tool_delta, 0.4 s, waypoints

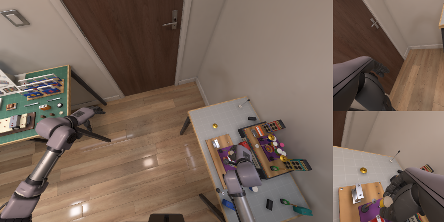R 373 758 38, -1 100 1, 54 0 84, 19, tips 15 28 125, 22 62 126, 5 62 125, -12 42 56, -28 40 51. L -392 677 204, 0 100 0, -38 0 -93, 96, tips 15 12 123, 26 -105 124, 5 -106 125, -16 -106 122, -40 -102 103. Base. Head 0 69. Camera 1707, 0 93 36, 100 0 0

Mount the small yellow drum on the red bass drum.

R483489535500499504486t502513497i499493498m500496499r500500500l500499501 L500500500501499501500t500500500i500500500m500500500 B500500500
